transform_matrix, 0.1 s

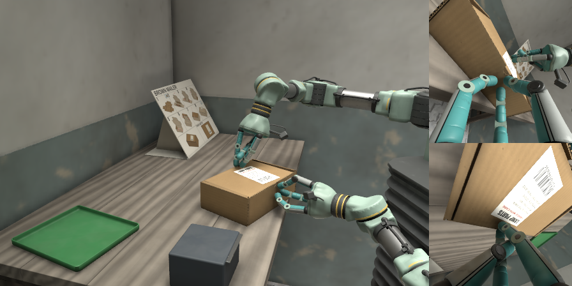R 590 -268 918, 35 20 -92, 63 68 38, 20, tips 0 34 130, 1 3 151, -15 8 155. L 504 -133 875, 69 -72 -7, 5 -5 100, 14, tips 0 15 146, 13 -7 146, -13 -7 147. Base. Camera 789 738 1286, -10 -95 -29, -99 11 0
right matrix: -0.699 0.626 0.345 0.590 0.706 0.681 0.196 -0.268 -0.112 0.381 -0.918 0.918; gripper: 0.020; thumb: 0.000 0.034 0.130; index: 0.001 0.003 0.151; middle: -0.015 0.008 0.155
left matrix: 0.725 0.046 0.688 0.504 0.689 -0.046 -0.723 -0.133 -0.001 0.998 -0.065 0.875; gripper: 0.014; thumb: 0.000 0.015 0.146; index: 0.013 -0.007 0.146; middle: -0.013 -0.007 0.147
base: 0.000 0.000 0.000

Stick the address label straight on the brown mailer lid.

right matrix: -0.698 0.632 0.337 0.590 0.708 0.681 0.187 -0.271 -0.111 0.370 -0.922 0.911; gripper: 0.022; index: 0.005 -0.002 0.150; middle: -0.014 0.008 0.156
left matrix: 0.725 0.000 0.689 0.509 0.689 -0.004 -0.725 -0.135 0.003 1.000 -0.003 0.865; index: 0.014 -0.008 0.146; middle: -0.014 -0.008 0.147
base: 0.000 0.000 0.001
